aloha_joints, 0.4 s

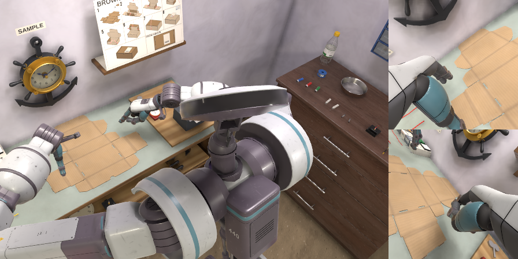R joints 63 51 -62 110 47 -48 23, 692 -136 93, 11 8 -99, 81 57 14, 0, tips 45 95 118, 40 131 153, 7 50 80. L joints 81 59 -78 110 51 -66 53, 680 261 115, -15 1 -99, -99 6 15, 119, tips 22 14 152, 30 -130 154, 6 -130 154. Torso joints 517. Base. Camera -292 508 1367, 47 -49 -74, -63 -77 11
[1.414, 1.025, -1.366, 1.914, 0.889, -1.147, 0.924, 1.00, 0.022, 0.014, 0.152, 0.030, -0.130, 0.154, 0.006, -0.130, 0.154, 1.106, 0.892, -1.089, 1.913, 0.814, -0.834, 0.397, 0.00, 0.045, 0.095, 0.118, 0.040, 0.131, 0.153, 0.007, 0.050, 0.080, 0.517, 0.000, 0.000, 0.000]

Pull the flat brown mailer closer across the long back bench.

[1.369, 1.010, -1.375, 1.888, 0.843, -1.111, 0.936, 1.00, 0.022, 0.014, 0.152, 0.030, -0.130, 0.154, 0.006, -0.130, 0.154, 1.066, 0.876, -1.098, 1.870, 0.782, -0.785, 0.385, 0.00, 0.045, 0.096, 0.117, 0.041, 0.136, 0.150, 0.007, 0.050, 0.081, 0.516, 0.000, 0.000, 0.000]
